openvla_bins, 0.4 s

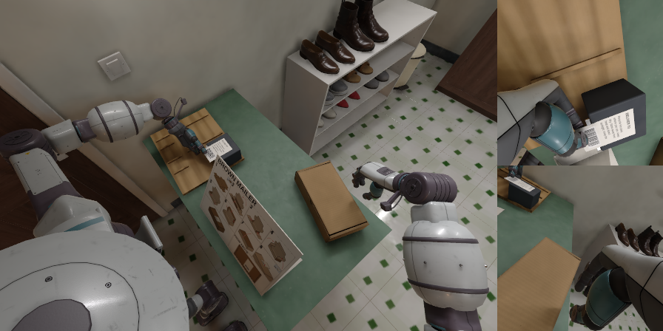R 401 83 823, 7 51 86, -31 -81 50, 27, tips 21 35 153, 29 82 155, 6 82 154. L -197 -60 1036, 74 63 -23, 6 -40 -91, 0, tips 21 -48 153, 25 -63 154, 9 -54 79. Base. Camera 1735, -7 -50 -86

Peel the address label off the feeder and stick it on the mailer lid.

128 128 128 128 128 128 57 128 128 128 128 128 128 128 128 128 143 110 89 128 128 128 0 128 128 128 128 128 128 128 127 128 128 128 128
